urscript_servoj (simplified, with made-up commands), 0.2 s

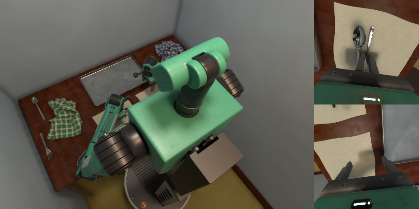R joints 17 20 -29 105 27 -109 -55, 500 -181 907, 0 0 -100, 100 -1 0, 93. L joints 15 20 -49 105 25 -99 -38, 420 87 837, 0 -1 -100, -100 -1 0, 14. Torso joints 808. Base. Camera -109 282 1996, 36 -34 -87, -57 -82 9
right: servoj([0.2987, 0.3427, -0.5121, 1.8399, 0.4666, -1.9050, -0.9623])
right: rq_move(39)
left: servoj([0.2589, 0.3454, -0.8469, 1.8391, 0.4298, -1.7315, -0.6690])
left: rq_move(223)
set_torso([0.808])
set_base([0.000, 0.000, 0.0000])

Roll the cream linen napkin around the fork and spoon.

right: servoj([0.3137, 0.2921, -0.5638, 1.8046, 0.4260, -1.8972, -0.9288])
right: rq_move(74)
left: servoj([0.2715, 0.3683, -0.8249, 1.8622, 0.4581, -1.7454, -0.6843])
left: rq_move(211)
set_base([0.000, 0.000, -0.0002])
